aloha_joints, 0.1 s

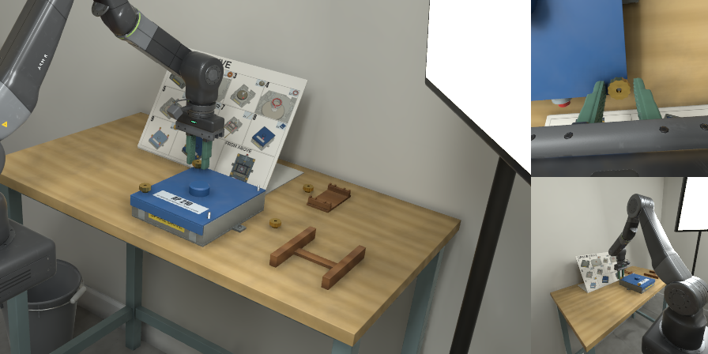R joints 12 43 81 0 56 -11, 565 -173 71, 0 0 -100, 2 100 0, 34. Torso joints 467. Base. Camera -645 -1076 716, 79 46 -41, 54 -84 9
[0.206, 0.748, 1.412, -0.004, 0.979, -0.189, 0.31, 0.467, 0.000, 0.000, 0.000]

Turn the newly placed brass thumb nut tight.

[0.206, 0.747, 1.411, -0.003, 0.981, -0.661, 0.31, 0.467, 0.000, 0.000, 0.000]
